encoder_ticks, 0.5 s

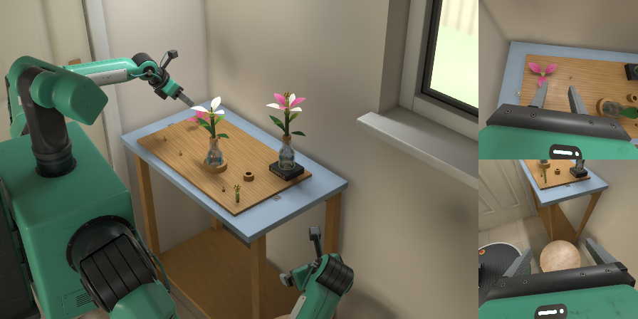R joints 17 31 -11 113 -104 81 -54, 545 -173 93, 22 75 -62, 97 -16 16, 110. L joints 55 83 -61 85 -96 45 4, 637 656 151, 64 0 -77, 2 -100 2, 42. Torso joints 591. Base. Camera -153 -1129 1209, 40 73 -56, 86 -50 -3
2241,2404,1919,3330,862,2975,1435,110,2677,2989,1359,3018,960,2554,2095,42,591,0,0,2048

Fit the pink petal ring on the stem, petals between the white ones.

2241,2405,1919,3331,863,2976,1436,110,2685,2915,1309,2880,932,2498,2108,42,590,0,0,2048
